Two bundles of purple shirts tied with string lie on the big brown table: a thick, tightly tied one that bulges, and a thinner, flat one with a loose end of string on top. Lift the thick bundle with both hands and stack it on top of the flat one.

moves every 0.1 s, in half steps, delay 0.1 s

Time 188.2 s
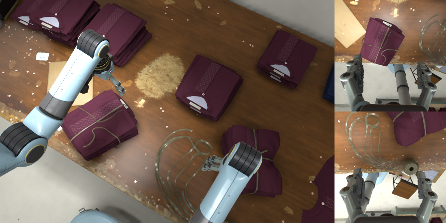C568 R558724287501600500586499449104e515693224 L461714363500600500586500448104e416678300

hold
R504492501503502497500 L502496499502508493500
R514482504510508492500 L507492502505518484500
R518474504515510489500 L509488501507524477500
R518470504516510486500 L511484501506526475500
R520470504515510487500 L513480500506528475500
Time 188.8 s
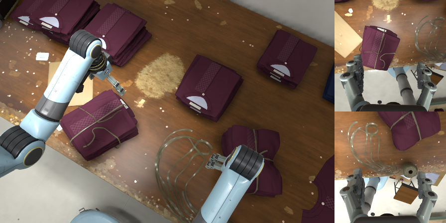C568 R560721288507599508583498444104e515694222 L463712363513599503577492437104e413682299

R523470505515512487500 L513476502506528475500
R521466506515512487500 L515472501506528475500
R520460504515510487500 L516466499506526475500
R520456502515510487500 L518456496506526475500
R522454501515512487500 L521446495506528475500
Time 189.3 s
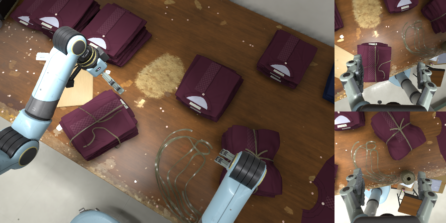C568 R566711289520596520576497435104e517695219 L467705363536593503555481419104e408685300

R522452501514512485500 L523438494506528475500
R519446500514510485500 L525430494506528475500
R518442498512510485500 L527422491506528475500
R520442497513512487500 L528416489504528475500
R520442497515512487500 L528414489504528475500
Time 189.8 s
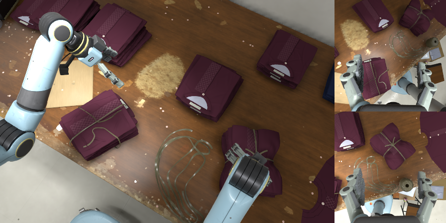C568 R572697289535589529569496427104e519694217 L473686361556582497527478406104e406682304

R520442497514510485500 L528416490504528475500
R518442498514510485500 L527422491506526475500
R518442496515512487500 L525428492506526475500
R520440496515512487500 L523434492506528475500
R521440495514510485500 L521438493506528475500
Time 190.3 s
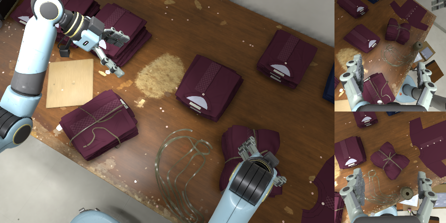C568 R577682289549579536560499420104e522692217 L481665359571569485498481402104e407673311

R516454497509508489500 L519438494504526475500
L521436493504526475500
R500496500 L521432495506528475500
L523428494506528475500
L523424492506526475500
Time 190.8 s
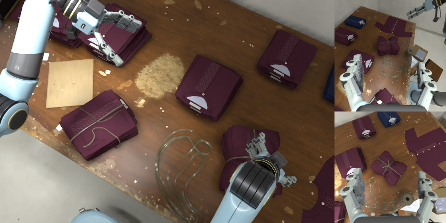C568 R580674288555574538556500417104e524690218 L487648358579553468468490406104e408662316

L522422490506526475500
L516440492504520482500
L507470496
L502494499501500497500
hold
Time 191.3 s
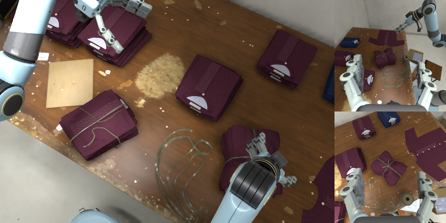C568 R580674288555574538556500417104e524690218 L491634356579542457452500412104e410648320

R497498499502500499500 L497500499
R499498498
hold
R499504498 L500502500
R500510500e501510502 L500510500e500506500
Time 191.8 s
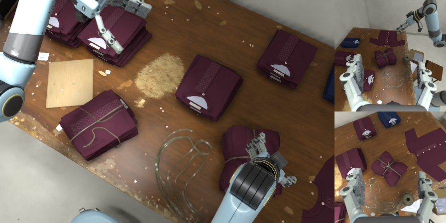C568 R580674288556574538557500417104e524690217 L491634356580542457453500412104e410649320

R500516500e501518502 L500518500e500516500
R500522500e501524504 L499522498e500524500
R499528498e501530502 L499526498e500528500
R497536499e501536502 L499534498e500534500
R497540499e500540500 L499542498e500540500
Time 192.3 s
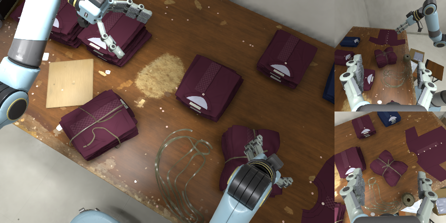C568 R580680288556574538556500417104e524696217 L491641356580542457453500412104e410654320

R500546500e499544498 L500548500e500544500
R500552500e499548496 L500552500e500548500
R499550498e499546498 L499548498e500546500
R499540498e500542500 L497540499e500542500
R499538498500500500500e500540500 L497540499e500540500
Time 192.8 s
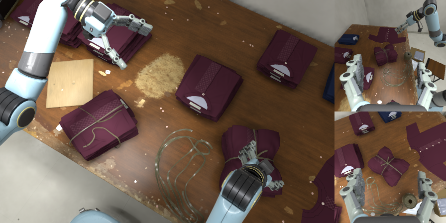C568 R580693288556574538556500417104e523708217 L491654356580542457453500412104e410666320

R497538499e501540502 L497538499e500538500
R500540500e501540502 L499540498e500540500
R500538500e501540502 L499538498e501538502
R500540500e500540500 L500540500e500540500
R499538498e500540500 L500538500e501538502
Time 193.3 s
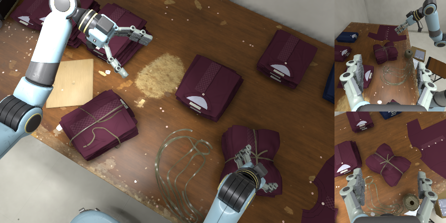C568 R580704288556574538556500417104e524718217 L491664356580542457453500412104e410677320

R499538498e503540501 L499538498e501538502
R499536498e503540501 L499536498e501540502
R500540500e501542502 L499540498e501542502
R498542501e501542502 L499542498e501542502
R497542499e500542500 L497542499e501542502
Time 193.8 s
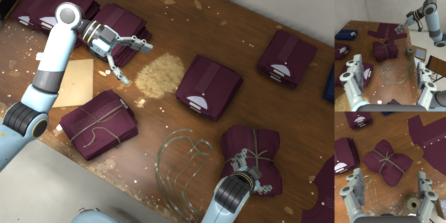C568 R580715288555574538556500417104e524729217 L491675356580542457453500412104e410688320

R499538498e502540499 L498538501e501540502
R499538498e503540501 L500538500e501540502
R500540500e503542501 L499540498e501542502
R500540500e503542501 L499540498e501542502
R499538498e503540501 L500540500e501542502
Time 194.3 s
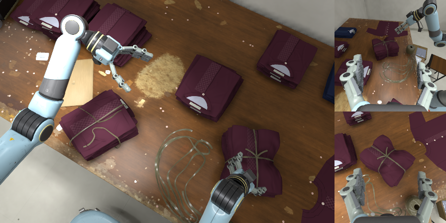C568 R580726288555574538557500418104e524741217 L491686356580542457453500412104e411700320

R499538498e503540501 L500538500e501540502
R499540498e503540501 L499538498e501542502
R500542500e500542500 L499542498e501544502
R500538500e503540501 L499538498e501542502
R497540499e503540501 L500540500e501542502
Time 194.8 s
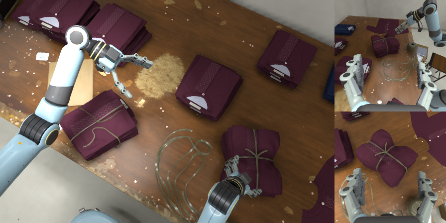C568 R580737288555574538556500417104e524752217 L491697356580542457453500412104e411711321

R499538498e503540501 L500538500e501542504
R499540498e503542501 L497542499e501544504
R500538500e503540503 L497538499e501544504
R500540500e503542501 L499540498e501544504
R500540500e503542501 L500538500e503542503
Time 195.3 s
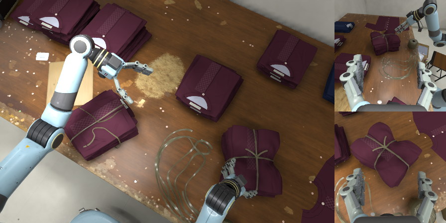C568 R580748288555574538556500417104e525763217 L491708357580542457453500412104e411723321

R499540498e504542501 L499540498e501544504
R499540498e504542501 L499540498e501544504
R500536500e505540503 L499538498e501544504
R500536500e505540503 L499536498e501542504
R497538499e505540503 L500538500e501544504
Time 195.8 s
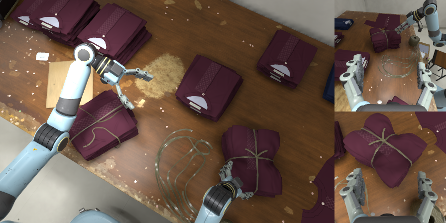C568 R580758288556574538556500417104e526774217 L491719356580542457453500412104e411736322

R497538499e505542503 L500540500e502544506
R500540500e505542503 L497540499e502546506
R500538500e505542503 L497536499e502546506
R499534498e508540506 L499532498e504542505
R499526498e509536508 L499526498e504536507
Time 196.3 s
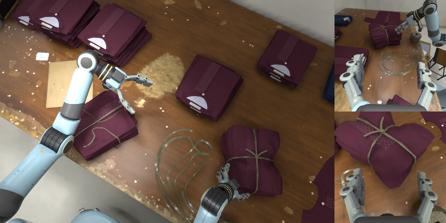C568 R580769288555574538556500417104e527785217 L491729357580542457453500412104e412748323

R500518500e506526506 L499520498e504528505
R500510500e503514503 L499512498e501516502
Re500506500 Le501506502
hold
R499502498
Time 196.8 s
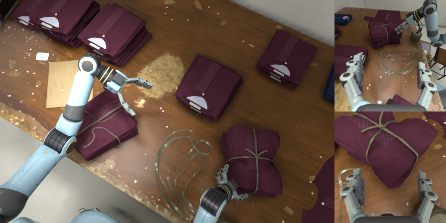C568 R580772288556574538556500417104e529791218 L491733356580542457453500412104e413754324

hold
hold
R500508500
R508542504
R515578508500498500500
R523582513
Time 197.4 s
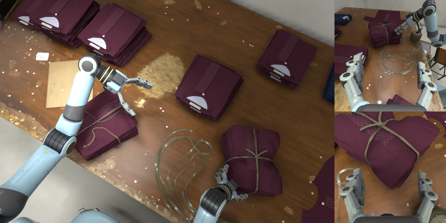C568 R580776289555574538556500417104e528792217 L491733356580542457453500412104e413755324

R530564520
R535538524
R538522525
R527508518
hold
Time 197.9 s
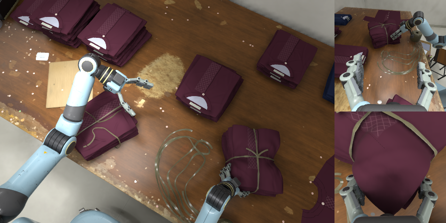C568 R588790294555574538557500418104e526795215 L491733356580542457453500412104e413755324

hold
R503504501500500500490
R503504501500500500490
R501504502500500500490 L500500500
R501504502500500500490
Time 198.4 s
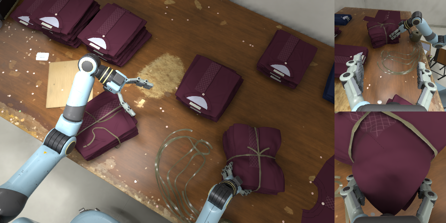C568 R590791295556574539557500418100e526794215 L491733356580542457453500412104e413755324

R503504503501500502490
R503504503499500503490
R503504501498500501490
R503506501500500500490
R503506501501500502490
